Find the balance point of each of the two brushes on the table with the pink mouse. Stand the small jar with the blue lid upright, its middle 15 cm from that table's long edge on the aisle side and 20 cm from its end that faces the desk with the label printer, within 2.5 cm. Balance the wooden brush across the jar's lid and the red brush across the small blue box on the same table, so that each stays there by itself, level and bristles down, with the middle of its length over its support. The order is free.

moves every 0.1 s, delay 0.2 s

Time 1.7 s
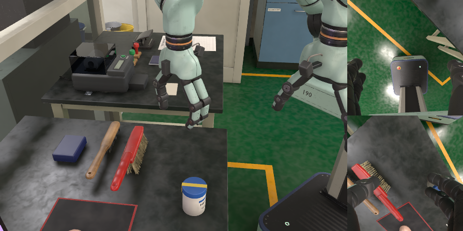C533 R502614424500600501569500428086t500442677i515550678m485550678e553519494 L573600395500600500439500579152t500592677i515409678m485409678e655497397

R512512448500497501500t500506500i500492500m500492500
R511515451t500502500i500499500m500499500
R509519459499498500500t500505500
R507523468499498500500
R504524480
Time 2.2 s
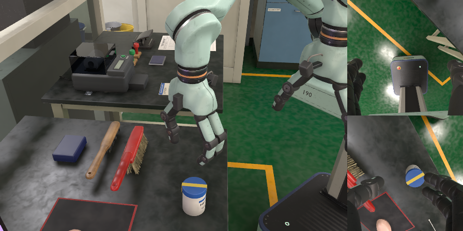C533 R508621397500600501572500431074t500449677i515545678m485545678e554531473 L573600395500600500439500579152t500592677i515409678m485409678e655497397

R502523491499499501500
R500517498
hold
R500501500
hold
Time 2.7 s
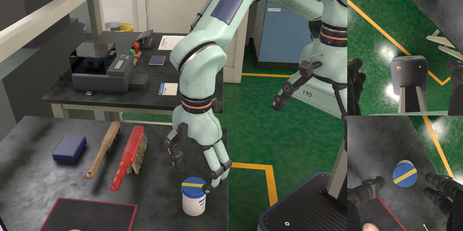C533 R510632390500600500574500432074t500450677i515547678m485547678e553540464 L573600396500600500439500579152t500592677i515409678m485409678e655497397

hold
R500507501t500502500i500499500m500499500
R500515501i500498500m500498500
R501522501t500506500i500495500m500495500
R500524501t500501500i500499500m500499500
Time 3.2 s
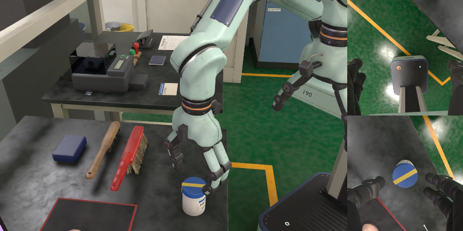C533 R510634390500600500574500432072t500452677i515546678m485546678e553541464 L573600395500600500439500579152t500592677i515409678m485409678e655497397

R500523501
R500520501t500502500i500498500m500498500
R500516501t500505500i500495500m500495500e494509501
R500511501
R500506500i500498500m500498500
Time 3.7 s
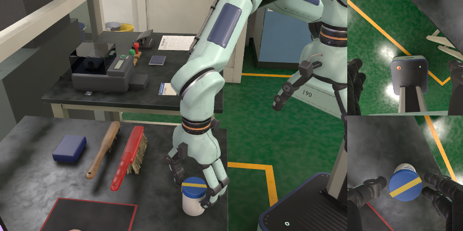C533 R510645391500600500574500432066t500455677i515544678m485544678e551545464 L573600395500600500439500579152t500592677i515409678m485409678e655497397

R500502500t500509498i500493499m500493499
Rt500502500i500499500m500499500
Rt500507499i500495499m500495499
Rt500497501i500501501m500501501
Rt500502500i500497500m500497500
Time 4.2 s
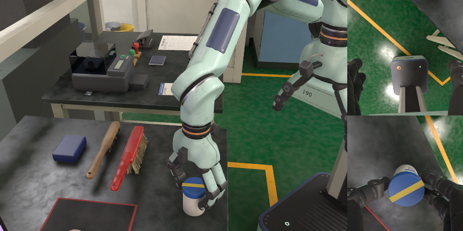C533 R510647391500600500574500432051t500463676i515537677m485537678e550547464 L573600395500600500439500579152t500592677i515409678m485409678e655497397

Rt500499500i500496500m500501500
Ri500495500
Ri500501500m500500501
Rt500508499i500496499m500494499
Rt500515497i500490498m500488498
Rt500520494i500485496m500485496
hold
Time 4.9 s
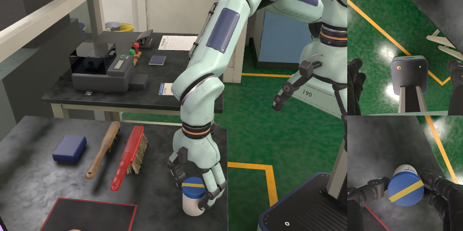C533 R510647391500600500574500432050t500463676i515535678m485536678e550547464 L573600395500600500439500579152t500592677i515409678m485409678e655497397

R500496500t500519494i500484496m500484496
R500488500t500519495
R498480506
R496476516
R491479528
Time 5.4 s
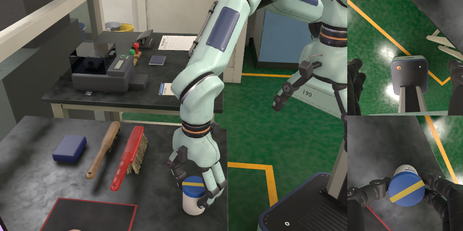C533 R510645391500600500574500432046t500466676i515534678m485535678e550546464 L573600395500600500439500579152t500592677i515409678m485409678e655497397

R488487539
R486494545
R486497547
R487499544
R488501541
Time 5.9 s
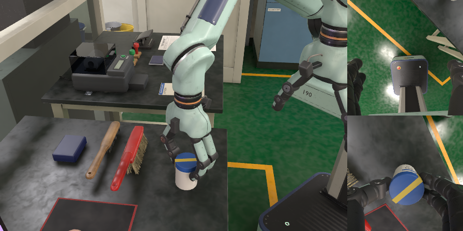C533 R504637409499600499574500432045t500466676i515533678m485534678e547533481 L573600395500600500439500579152t500592677i515409678m485409678e655497397

R489503536501500499500
R490505530
R494509522
R496512513
R499511506
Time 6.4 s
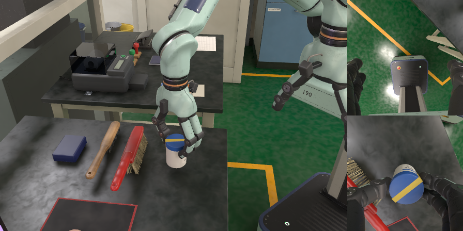C533 R499639427500600500574500432045t500466676i515533678m485534678e545530492 L573600395500600500439500579152t500592677i515409678m485409678e655497397

hold
R500500500
hold
hold
R500503500499500500500
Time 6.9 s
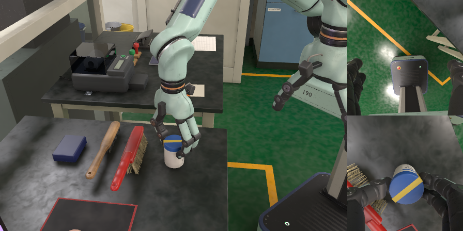C533 R498643431500600500574500432045t500466676i515533678m485534678e544531493 L573600395500600500439500579152t500592677i515409678m485409678e655497397

R500505500497500500500
R500507501
R500506502t500514496i500489497m500489497
R501504501t500505499i500496499m500496499
Rt500499500i500501500m500501500
hold
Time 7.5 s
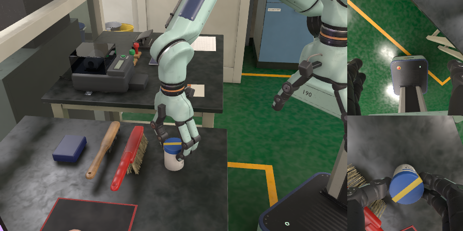C533 R498646431500600498574498432045t500466676i515533677m485534677e543532495 L573600396500600500439500579152t500592677i515409678m485409678e655497397

Ri500501500m500501500
Rt500500499i500501500m500501500
Rt500498500i500503500m500503500
Rt500493500i500508500m500507500
Rt500488500i500510500m500510500
Rt500491500i500508500
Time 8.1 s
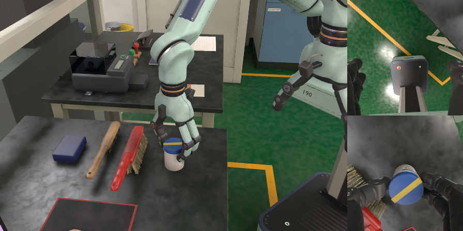C533 R498646431500600498574498432051t500463676i515535678m485536678e543532495 L573600395500600500439500579152t500592677i515409678m485409678e655497397

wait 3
Rm500500501
Ri500501501
hold
hold
R500491500
R499481500t500502501i500498500m500498500
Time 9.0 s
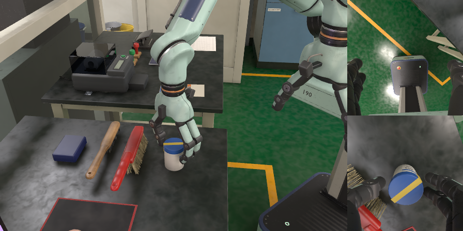C533 R498646431500600498574498432071t500452676i515546678m485546678e543532495 L573600395500600500439500579152t500592677i515409678m485409678e655497397

R494471502499498500500t500505501i500495500m500495500
R486469506498495500500t500508501i500491500m500491500
R472475512496490502500t500510500i500489500m500489500
R460485517495487503500t500503499i500497499m500497499
R454495520494485503500t500510497i500492498m500492498
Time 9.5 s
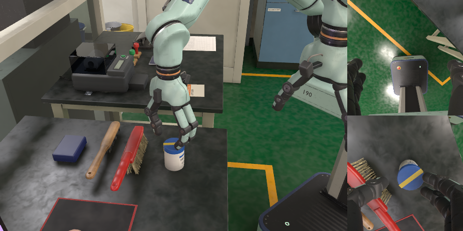C533 R491633433499600494579497439055t500460677i515538679m485538679e545528499 L573600395500600500439500579152t500592677i515409678m485409678e655497397

R453499519493484503500t500503500i500497500m500497500
R454501519493483504500t500504500i500496500m500496500
R455500519493483504500t500510498i500492499m500492499
R456501519494484504500t500499500i500501500m500501500
R458502518494486504500t500496501
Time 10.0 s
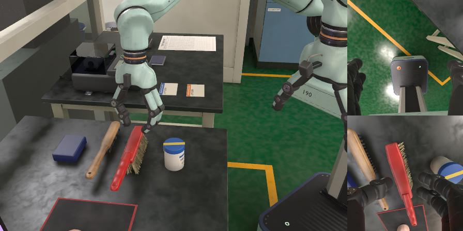C533 R470632442497599484592496462043t500467676i515532678m485532678e539536507 L573600395500600500439500579152t500592677i515409678m485409678e655497397

R462503515495488503500
R467504514496490503500
R476508509497493502500
R484511506498496502500
R492508503499498501500
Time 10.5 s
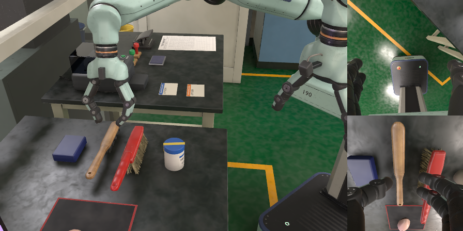C533 R450633451497597474599499484046t500465676i515533678m485533678e531553508 L573600395500600500439500579152t500592677i515409678m485409678e655497397

hold
hold
hold
hold
R500507500500500501500
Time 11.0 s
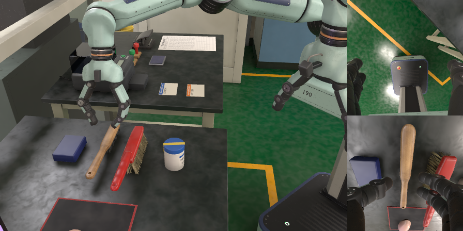C533 R447636452497596473599499487046t500465676i515533678m485533678e530559506 L573600395500600500439500579152t500592677i515409678m485409678e655497397

R501515500t500504499i500498500m500498500
R501522500t500501500i500499500m500499500
R500525500t500502500i500499500m500499500
R500524500t500507499i500495499m500495499
R500520500t500502500i500498500m500498500
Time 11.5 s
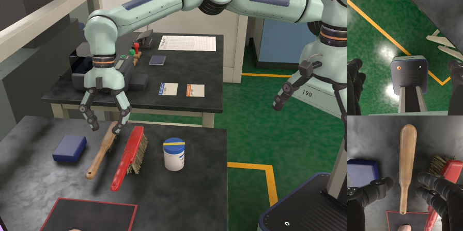C533 R447644452497596473599500487043t500467676i515533678m485532678e529562507 L573600395500600500439500579152t500592677i515409678m485409678e655497397

R501515500i500500501m500500501
R501512500t500504500i500497500m500497500
R500506500t500500501i500500501m500500501
Rt500500501i500499500m500499500
Ri500499500m500499500
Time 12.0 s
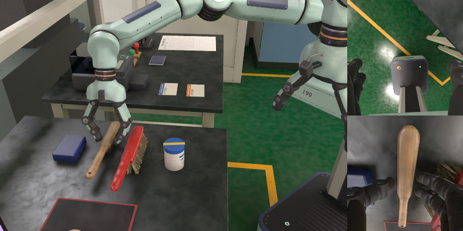C533 R447652452496596473599500487035t500472676i515529678m485529678e528565508 L573600395500600500439500579152t500592677i515409678m485409678e655497397

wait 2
Rt500504500i500497500m500497500
Rt500506500i500495500m500495500
Rt500506500
Rt500502500i500495500m500495500
Rt500505498i500497499m500497499
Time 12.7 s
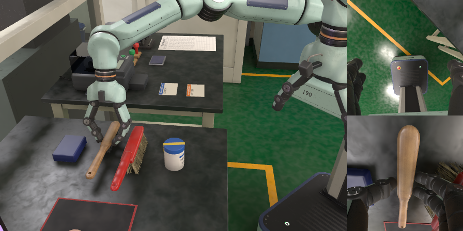C533 R447652452496596473599500487028t500475677i515526678m485526678e528566508 L573600395500600500439500579152t500592677i515409678m485409678e655497397

Rt500513495i500491497m500491497
Rt500522491i500485495m500485495
Rt500523490i500483494m500483494
R500495500t500523491i500482494m500482494
R500486500t500522491
R500474500
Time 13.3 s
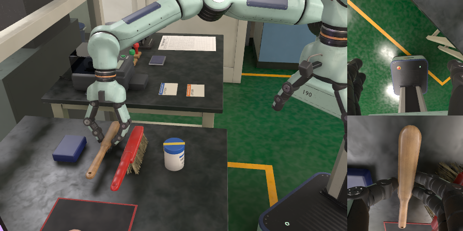C533 R447652452496596473599500487024t500478676i515524678m485524678e528566508 L573600395500600500439500579152t500592677i515409678m485409678e655497397

R500464500
R502457499
R506452498
R514458496e508470510
R524473493
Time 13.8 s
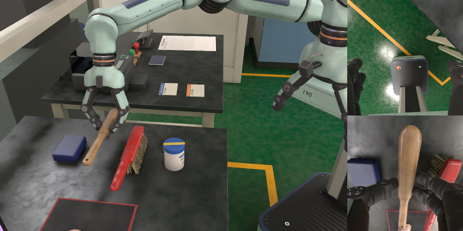C533 R447638452496596473599500487024t500478676i515524678m485524678e530558508 L573600395500600500439500579152t500592677i515409678m485409678e655497397

R530486492
R536492490
R541496488
R545499487
R548499486
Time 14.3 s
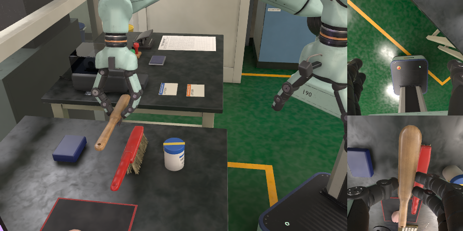C533 R460624448496596473599501487024t500478676i515524678m485524678e535541515 L573600395500600500439500579152t500592677i515409678m485409678e655497397

R549499486
R547499487
R542500488
R536502490
R529504491
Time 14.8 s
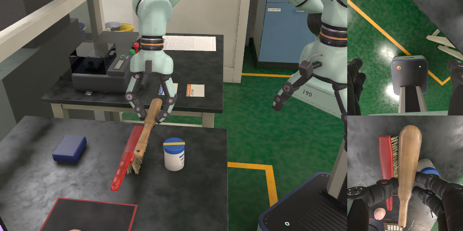C533 R484624440496596473599501487024t500478676i515524678m485524678e544526520 L573600395500600500439500579152t500592677i515409678m485409678e655497397

R521506494
R513507496
R506504499
R502501500
hold
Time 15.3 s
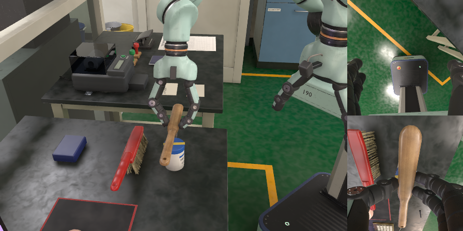C533 R498627436496596473599500487024t500478676i515524678m485524678e548521520 L573600395500600500439500579152t500592677i515409678m485409678e655497397

hold
R499506500500499500500
R498513500499499500500
R498515500
R499512500t500516494i500486495m500486495
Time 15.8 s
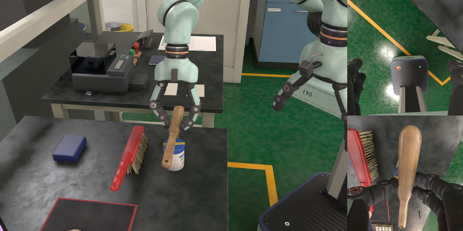C533 R498630436497596472599500488024t500478676i515524678m485524678e547522520 L573600395500600500439500579152t500592677i515409678m485409678e655496397

Rt500505499i500495499m500495499
R500501500t500499500i500501500m500501500
R500501500
Rt500500499i500501500m500501500
Ri500501500m500501500
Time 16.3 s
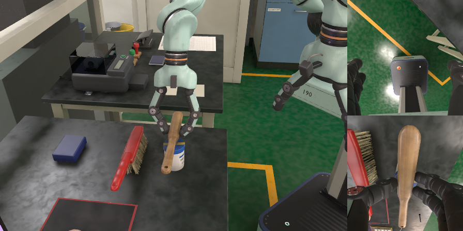C533 R498633436497596472599500488027t500475677i515525678m485525678e545524519 L573600395500600500439500579152t500592677i515409678m485409678e655496397

Rt500498500i500503500m500503500
Rt500492500i500507500m500507500
Rt500490500
Rt500494500i500503500m500503500
hold
hold
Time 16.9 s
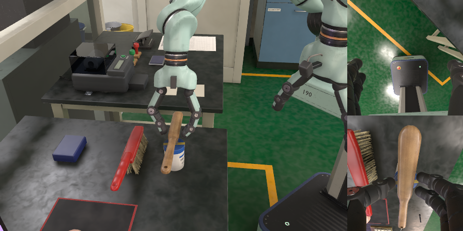C533 R498633436497596472599500488040t500468676i515531678m485531678e545524519 L573600395500600500439500579152t500592677i515409678m485409678e655497397

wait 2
R500492500
R498482500t500498501i500502500m500502500
R491474500498500500500t500496501i500504500m500504500
R482472500497500501500t500496500i500504500m500504500
R468480499495500501500
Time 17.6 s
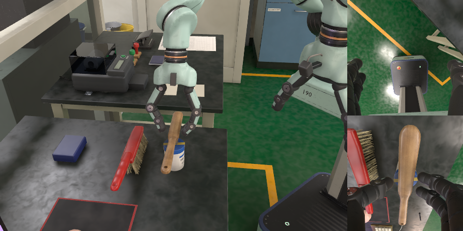C533 R498630436496596472599500488044t500466676i515532678m485532678e546522520 L573600395500600500439500579152t500592677i515409678m485409678e655496397

R457489498493500501500
R453499499491500500500
R456504500491500501500
R463510500493500501500
R472515499494500501500
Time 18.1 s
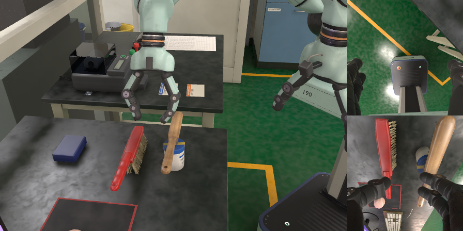C533 R478621435496592461599499488052t500462676i515536678m485536678e540532523 L573600395500600500439500579152t500592677i515409678m485409678e655496397

R484519499496500501500
R493519500497501501500
R498512500
R500504500
hold
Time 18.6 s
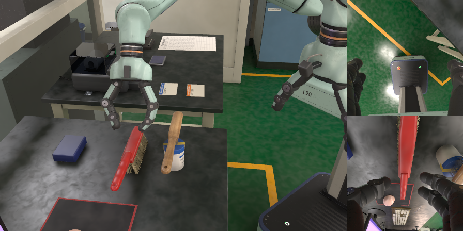C533 R468629435495589454599499488052t500462676i515536678m485536678e535541523 L573600396500600500439500579152t500592677i515409678m485409678e655496397

hold
hold
R500507500i500499500m500499500
R501515500t500504499i500497499m500497499
R501523500t500501500i500498500m500498500
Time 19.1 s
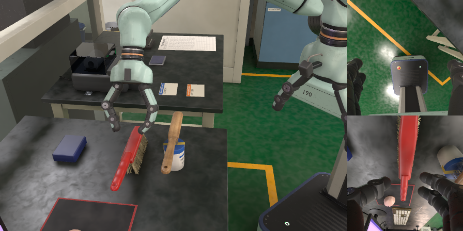C533 R468630435494588453599500487052t500462676i515536678m485536678e535541523 L573600396500600500439500579152t500592677i515409678m485409678e655496397

R500526500500500501500t500502500i500498500m500498500
R500524500i500500501m500500501
R500520500i500499500m500499500
R500516500t500503500i500497500m500497500
R500512500t500504499i500496499m500496499
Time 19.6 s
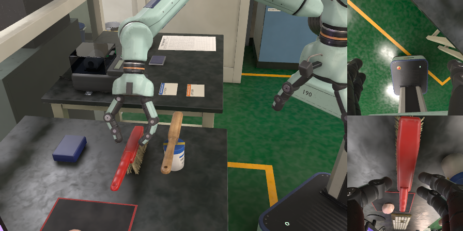C533 R468641435494588454599500487047t500464676i515534678m485534678e533546523 L573600395500600500439500579152t500592677i515409678m485409678e655496397

Rt500500501i500499500m500499500
Rt500501500i500499500m500499500
R500500500t500506499i500495499m500495499
Rt500501500i500499500m500499500
hold
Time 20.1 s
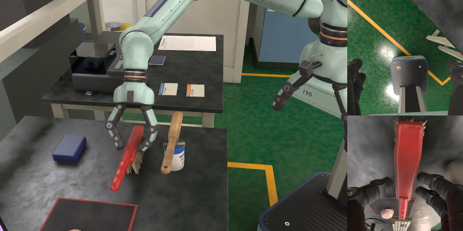C533 R468646435494588453599501487043t500466676i515532678m485532678e532549523 L573600395500600500439500579152t500592677i515409678m485409678e655496397

Rt500501501i500498501m500498501
Rt500504500i500496500m500496500
Ri500495500m500495500
Rt500505500i500495500m500495500
Rt500504499i500497499m500497499
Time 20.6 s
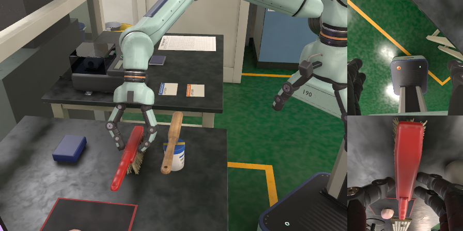C533 R468646435494588453599501487035t500470676i515528678m485528678e532549523 L573600395500600500439500579152t500592677i515409678m485409678e655496397

Rt500513496i500490497m500490497
Rt500521492i500484494m500484494
Rt500523491i500483494m500483494
R500494500t500523491i500481494m500481494
R500485500
R500477500500502500500
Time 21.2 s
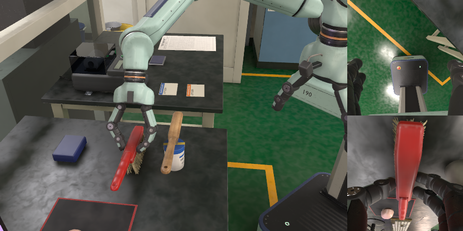C533 R468646435494588454599501487030t500473676i515526678m485526678e532549523 L573600395500600500439500579152t500592677i515409678m485409678e655497397

R500474500500507500500i500482494m500482494
R497475501500512500500
R492478503500516500500
R487482503500518500500
R483487504500519500500
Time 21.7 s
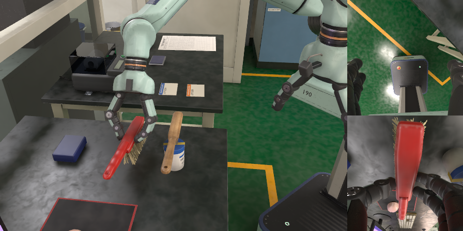C533 R466635436488588455597500475030t500473676i515526678m485525678e536539523 L573600395500600500439500579152t500592677i515409678m485409678e655497397

R482492504500519500500
R482495504500519500500
R483497503500519500500
R483498503501519500500
R483499504501519501500
